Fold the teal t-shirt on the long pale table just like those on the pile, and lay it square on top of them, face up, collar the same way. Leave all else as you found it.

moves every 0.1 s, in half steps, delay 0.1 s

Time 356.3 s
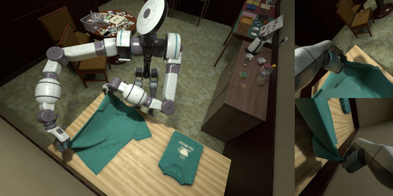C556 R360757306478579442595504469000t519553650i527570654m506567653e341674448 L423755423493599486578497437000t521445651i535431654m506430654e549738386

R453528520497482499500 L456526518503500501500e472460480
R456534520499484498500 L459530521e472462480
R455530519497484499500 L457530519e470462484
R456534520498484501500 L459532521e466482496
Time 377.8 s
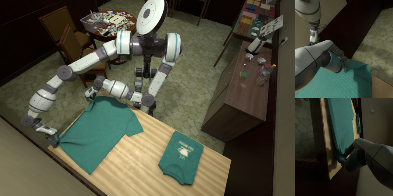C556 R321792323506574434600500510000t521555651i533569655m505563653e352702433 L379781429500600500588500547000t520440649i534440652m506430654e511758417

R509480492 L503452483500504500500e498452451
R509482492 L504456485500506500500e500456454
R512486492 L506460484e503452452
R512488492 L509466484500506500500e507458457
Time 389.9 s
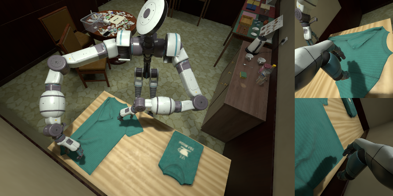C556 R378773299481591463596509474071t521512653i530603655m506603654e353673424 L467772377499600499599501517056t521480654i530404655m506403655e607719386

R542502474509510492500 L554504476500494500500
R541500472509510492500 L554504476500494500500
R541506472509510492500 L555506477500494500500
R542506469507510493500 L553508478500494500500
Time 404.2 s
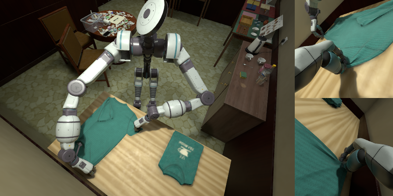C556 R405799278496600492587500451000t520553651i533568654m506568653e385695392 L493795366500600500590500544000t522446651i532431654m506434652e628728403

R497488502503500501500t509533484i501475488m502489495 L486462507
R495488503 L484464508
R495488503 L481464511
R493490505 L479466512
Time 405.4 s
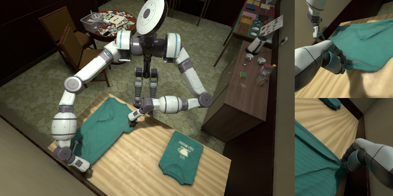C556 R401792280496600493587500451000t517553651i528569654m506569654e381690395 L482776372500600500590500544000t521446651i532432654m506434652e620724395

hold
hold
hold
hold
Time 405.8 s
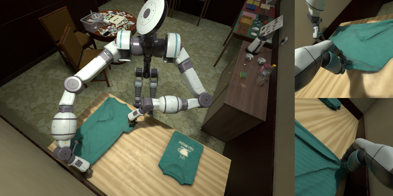C556 R401792280496600493587500451000t517553651i528569654m506569654e381690395 L481775372500600500590500544000t521446651i532432654m506434652e619724395

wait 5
Lm501508496
hold
hold
R498500501 L497498502
R497498502 L492492506
R495494503 L482486510
R495492503 L477480513
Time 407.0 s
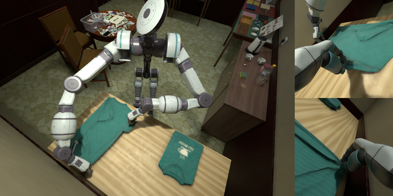C556 R401792281496600493587500451000t517553651i528569654m506569654e380690395 L480774373500600500590500544000t522447651i532432654m507434652e619724395

R493492505 L472478516
R491492504 L469476519
R489488505 L460474523498500501500
R487488506 L455474526
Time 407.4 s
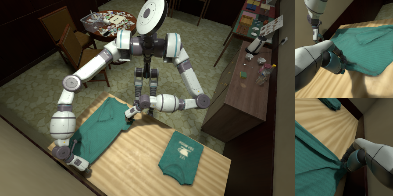C556 R399790281496600493587500451000t517553651i528569654m506569654e379689396 L475770376500600500590500544000t522447651i532432654m507434652e614725392

R486488507497500499500 L451476528
R486490507 L449480528e447502476
R486490507 L447486529e445504477
R486490507 L445488530e442506479
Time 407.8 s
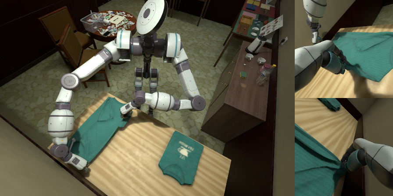C556 R397788283496600492587500451000t517553651i528569654m506569654e376687398 L466766381500600500590500544000t522447651i532432654m507434652e605726388

R483492507 L448490530
R485492506 L445490530
R484494508 L445494530
R484496508 L444498531
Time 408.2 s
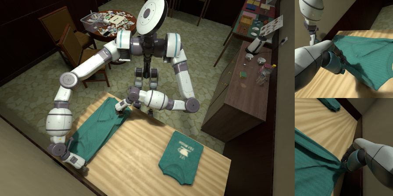C556 R394786284496600492587500451000t517553651i528569654m506569654e374686400 L456764387500600500590500544000t522447651i532432654m507434652e593727384

R482498510 L445502530
R482502510 L447506532
R483504511 L447512532e442514496
R485504510 L447518532e443514498
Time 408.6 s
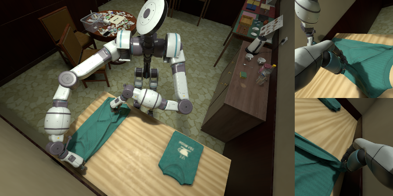C556 R390786286496600492587500451000t517553651i528569654m506569654e372686401 L443764394500600500590500544000t522447651i532432654m507434652e580731382

R485504510 L448524530
R484506508 L450526529
R484506508 L453528527
R484508508 L455530526
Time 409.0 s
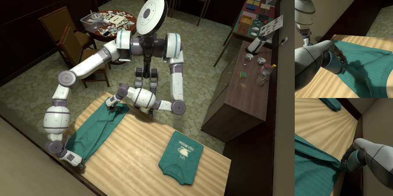C556 R387787288496600492587500451000t517553651i528569654m506569654e370686403 L433769399500600500590500544000t522447651i532432654m507434652e569734383

R484508508 L459536525
R486510507 L463538523
R489510505 L467540520
R492512506 L471540517e475518512
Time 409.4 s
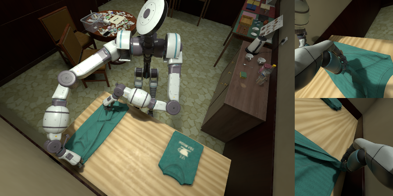C556 R384789289496600492587500451000t517553651i528569654m506569654e369687404 L425776404500600500590500544000t522447651i532432654m507434652e560739385

R493510505 L476536514
R492508503 L482532512
R494508502 L487526509
R497506502 L491520504
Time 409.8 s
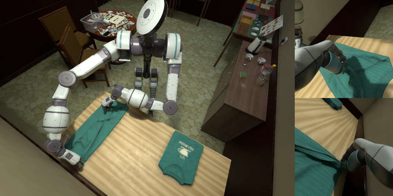C556 R382790290496600492587500451000t517553651i528569654m506569654e369689405 L420783407500600500590500544000t522447651i532432654m507434652e555742388

R498504501 L495510503
hold
hold
L500500500
hold
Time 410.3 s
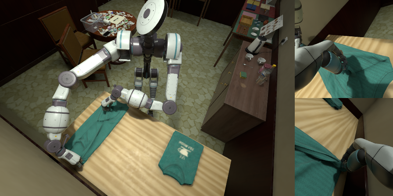C556 R382791290496600492587500451000t517553651i528569654m506569654e369689405 L419785408500600500590500544000t522447651i532432654m507434652e555744389

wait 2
L498502501
R500502500 L497506502
R498506501 L492510503
R498510501503500501500 L489516505
R498510501 L486520507
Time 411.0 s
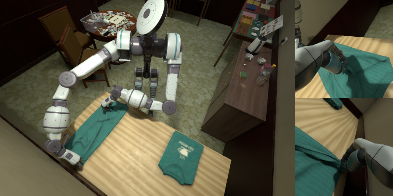C556 R382792291496600492587500451000t517553651i528569654m506569654e369690405 L418786408500600500590500544000t522447651i532432654m507434652e554745390

R498510501 L486522507
R495512503 L487522506
R497512502 L487524506e492506506
R498512501 L488524508501502502500
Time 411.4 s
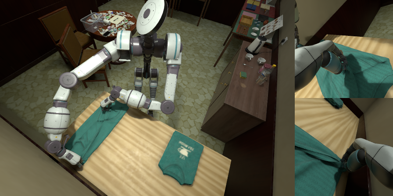C556 R381794291496600493587500451000t517553651i528569654m506569654e370691404 L416791409500600500590500544000t522447651i532432654m507434652e552747391

R498510501 L490520507
R498510501 L493516505
hold
L498502501
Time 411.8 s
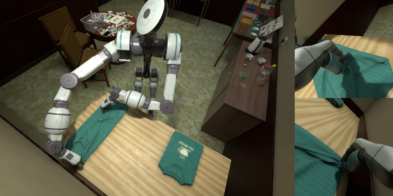C556 R381796291496600493587500451000t517553651i528569654m506569654e371692404 L414794411500600500590500543000t522447651i532432654m507434652e550748393

hold
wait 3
R498500501i501475489 Lt505470485i497524489
R495500503t507519491i501486493m500496497 Lt503482492i497514494m500500499
R493500505t505494500i502506499m500511500 L498500501t501508500i499494499m499486502
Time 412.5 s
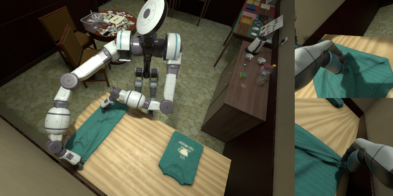C556 R381796291496600493587500451000t518553651i528569654m506569654e371692404 L414794411499600500590501543000t520446651i529431654m507434652e550748393

R493500505t504475502i501520500m500517500 Lt501526503i501481500m499482502
R495500503t504471503i500522501m500520501 Lt501529503i500478500m499480502
R494500502t501476502i500518501 Lt500523502m500486501
R494500502t500491500i500506500m500506501 L498500501t500509500i500494500
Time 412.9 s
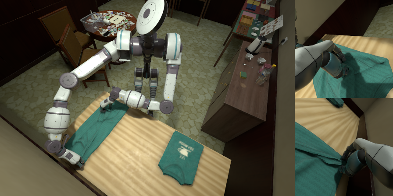C556 R380796292496600493587500451038t522530653i530588655m506587654e370692404 L413794411499600500590500543037t521470653i530412654m506414654e550748393

R493500505 Lt500502500m500497500
R493500505t500501500i500498500
R493498505i500499500 Lt500499500
R495498503 L497500499
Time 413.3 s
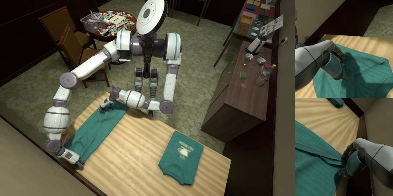C556 R378796293496600493587500451045t522525653i530591654m506590655e370692405 L413794411499600500590500543045t521475653i530410654m506409654e550748393

R495500503
R495500503
R494500502
R494500502
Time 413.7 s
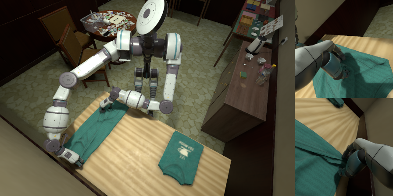C556 R377796293496600493587500451045t522525653i530590654m506590655e369692406 L413794411499600500590500543045t521474653i530410654m506409654e549748393

R493500505 L498500501t500502500i500498500m500498500
R488500508 L493498505t500506500i500494500m500495500
R481496511 L488494508m500495500
R477498513 L486488512e483506507
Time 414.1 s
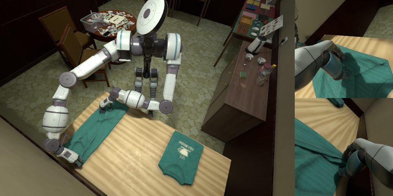C556 R375796294495600493587500451045t522525653i530590654m506590655e368692406 L412794411499600500590501543051t521477653i530406654m506406654e549748393

R475498517 L486484512e481516515
R476494519 L487476513e481524522
R476488519 L490468514e482516517
R479478519 L495458513
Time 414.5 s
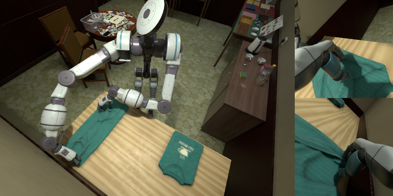C556 R371795298496600493587500451045t522525653i530590654m506590655e365692409 L409790414499600500590500543056t521480653i530404654m506404654e546751396

R482470524 L498454511
R488458525 L503452508
R488452525 L506456508
R491450523e474460530 L509462506e496476481
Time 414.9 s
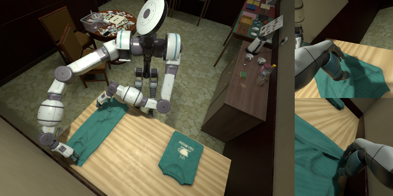C556 R367788302495600492587500451045t522525653i530590654m506590655e360687414 L409781416499600500590501543056t521480653i530404654m506404654e543750396

R494456519 L508472504e498468475
R495472511 L506484501e498474482
R499490503
hold
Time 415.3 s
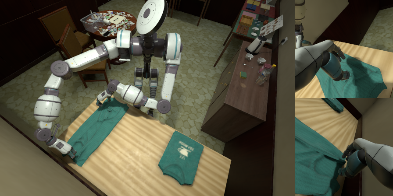C556 R366781305495600492587500451045t522525653i530590654m506590655e356680420 L411776417499600500590501543056t521480653i530404654m506404654e543746392

R500500500
hold
L502500499t500499500i500501500m500501500
L507500495501504497500
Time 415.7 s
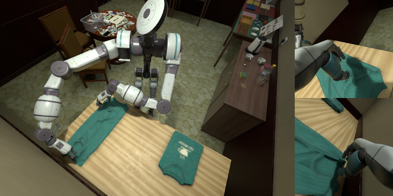C556 R366781305495600493587500451045t522525653i530590654m506590655e356680420 L411777417499600500590500543056t521480653i530404654m506404654e543746392

L513500491499512496500
L519502485501518494500
L525506480503522493500
L529508475503526493500
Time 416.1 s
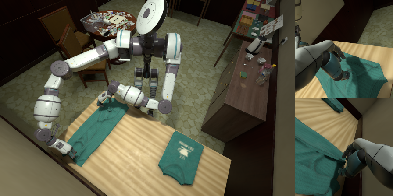C556 R366781305495600493587500451045t522525653i530590654m506590655e356680420 L413777415502600500593498536054t521479653i530404654m506405654e545743390

L532506473503530493500
L532508473504530492500
L534510475503530491500
L532512476503532491500
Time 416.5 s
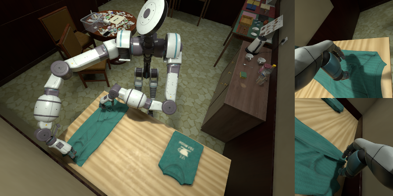C556 R366781305495600493587500451045t522525653i530590654m506590655e356680420 L420778410508600500599492515054t521479653i530404654m506405654e552738385

L534512475502532492500e525464476
L535512474502532492500
L538514474499532491500
L538518474499532491500
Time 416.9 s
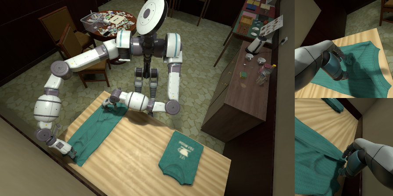C556 R366781305495600493587500451045t522525653i530590654m506590655e356680420 L427781405514599498599486493054t521479653i530404654m506405654e557731381

L536520475499532491500
L533522477500532490500
L526524482500532490500
L520526486499530491500
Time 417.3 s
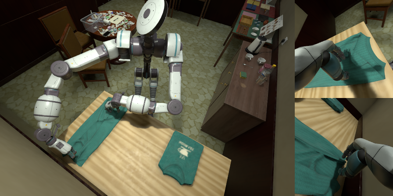C556 R366781305495600493587500451045t522525653i530590654m506590655e356680420 L435785400518598493594480471054t521479653i530404654m506405654e561727378

L513528494499526491500
L508528497498520494500
L503526498498514494500
L502524499498510497500
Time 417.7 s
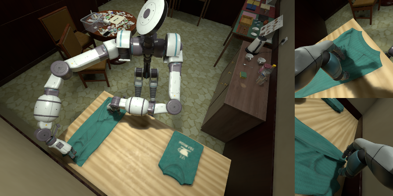C556 R366781305495600493587500451045t522525653i530590654m506590655e356680420 L437791398521597489587476456054t521479653i530404654m506405654e559725378

L497514502498506497500
L493508505
L484500508
L477502513e478498500
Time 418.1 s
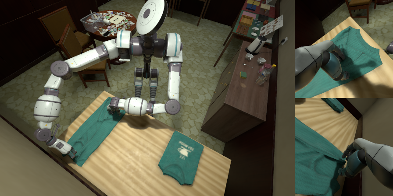C556 R366781305495600493587500451045t522525653i530590654m506590655e356680420 L437793398523596487584473453054t521479653i530404654m506405654e556726378

L470500516e470498501
L466502518e465500502
L463500520
L461502521e463516513
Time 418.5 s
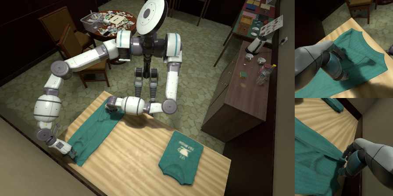C556 R366781305495600493587500451045t522525653i530590654m506590655e356680420 L431794402523596487584473453054t521479653i530405654m506405654e551725378

L461500521e465534524
L461502521e465538526
L461500521
L460498520
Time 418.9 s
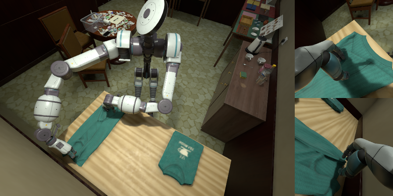C556 R366781305495600493587501451045t522525653i530590654m506590655e356681419 L423794406523596487584474453054t521479653i530405654m506405654e543731382

L460500520
L461502521
L461500521e462512516
L465498519e468528527
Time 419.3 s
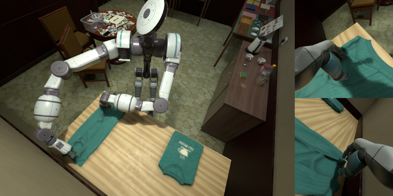C556 R366781305495600493587500451045t522525653i530590654m506590655e356680420 L415794410523596487584473454054t521479653i530405654m506405654e535732384

L469492519e470532527
L475484517
L481480515
L487482509
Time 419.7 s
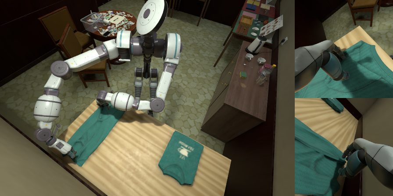C556 R366781305495600493587501451045t522525653i530590654m506590655e356681420 L409792414523596487584474453054t521479653i530405654m506405654e529736389

L495484506501500502500t500504500i500496500m500496500
L505484507502500503500t500507500i500493500m500492500
L516482509505500507500t500510500i500490500m500490500
L523478513505500511500t500511500i500489500m500489500
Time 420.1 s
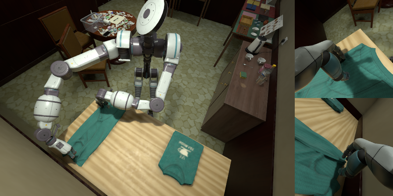C556 R366781305496600493587500451045t522525653i530590654m506590655e356681420 L409788415522597488585475453064t521484653i530400654m505400654e528735388

L529476514506500513500t500512500i500489500m500489500
L533476516507500514500t500512500i500489500m500489500
L535484515509500513500t500512500i500489500m500489500
L536492514508500512500t500511500i500489500m500489500
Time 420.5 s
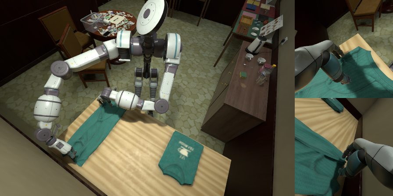C556 R366781305495600493587500451045t522525653i530590654m506590655e356681420 L414783419512599492587485452092t521498653i530386654m505386654e537738388

L535500512507500510500t500511499i500493501m500489500
L538504513506500508500t500510499i500493500m500489500
L540510512506500508500i500493499
L540512509506500508500
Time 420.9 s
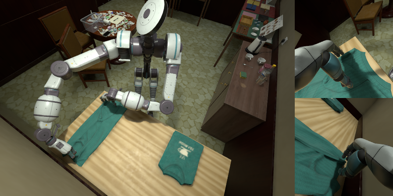C556 R366781305495600493587500451045t522525653i530590654m506590655e356681420 L421783421505600496587493452118t521511652i530374655m505372655e548743389

L541518506505500507500
L539522507505500507500
L534524504503500505500
L527520504503502505500
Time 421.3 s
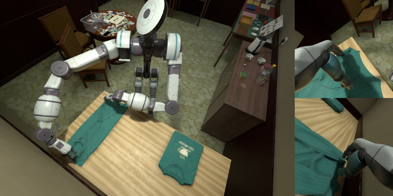C556 R366781305495600493587500451045t522525653i530590654m506590655e356681420 L428786423501600499588499452119t521513652i530372654m505370655e559747391

L516514502
hold
L500502500
hold
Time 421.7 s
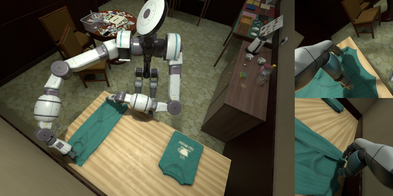C556 R366781305495600493587500451045t522525653i530590654m506590655e356680420 L431789423498600500587502451119t521513652i530372654m505370655e565749393

hold
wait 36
L500506500
L501512502
L501520502503500501500
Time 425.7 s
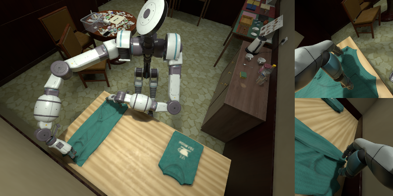C556 R366781305495600493587500451045t522525653i530590654m506590655e356680420 L431790423499600500587501451119t521513652i530372654m505370655e565749393

L501522502
L503520501
L501516502
L500510500
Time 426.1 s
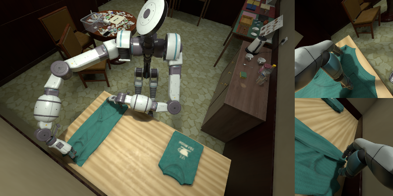C556 R366781305495600493587500451045t522525653i530590654m506590655e356681420 L432794423498600501587502451119t521513652i530372654m505370655e565751395

hold
L500500500
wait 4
L500502500
L500504500
hold
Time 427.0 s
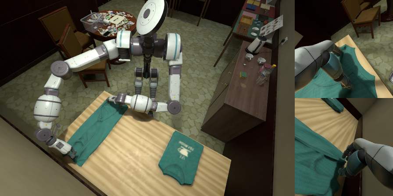C556 R366781305495600493587500451045t522525653i530590654m506590655e356680420 L432795424498600501587502451119t521513652i530372654m505370655e566751395

L500504500
hold
L500504500
L500504500
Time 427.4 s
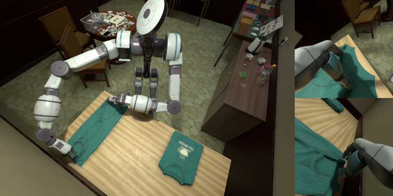C556 R366781305495600493587500451045t522525653i530590654m506590655e356681420 L432796424498600501587502451119t521513652i530372654m505370655e566752395

hold
L500504500
hold
L500504500
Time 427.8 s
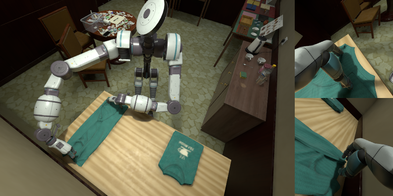C556 R366781305495600493587500451045t522525653i530590654m506590655e356680420 L432796424498600501587502451119t521513652i530372654m505370655e566752395

L500504500
hold
L500502500
hold
